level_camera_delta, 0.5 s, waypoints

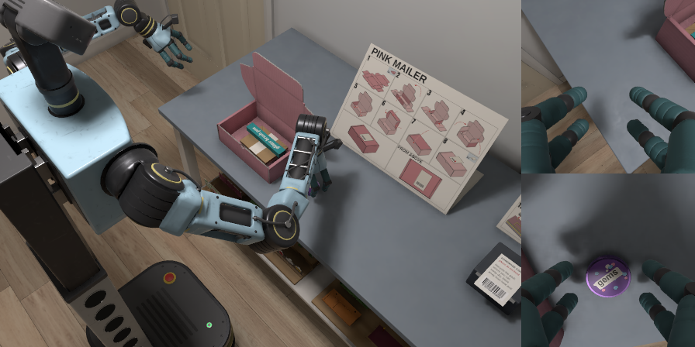R 97 1141 834, 5 100 2, 45 0 -89, 64, tips 18 -41 131, 19 40 131, -19 41 131, -19 -40 131. L -277 1014 1227, 59 81 7, 11 0 -99, 39, tips 19 28 131, 19 -28 131, -19 -28 131, -19 28 131. Base. Camera 1981, -3 80 60, 100 4 0

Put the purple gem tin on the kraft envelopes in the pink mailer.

R501523499500500500501t500500500i500500500m500500500r500500500 L500500500500500500501t500500500i500500500m500500500r500500500 B500500500
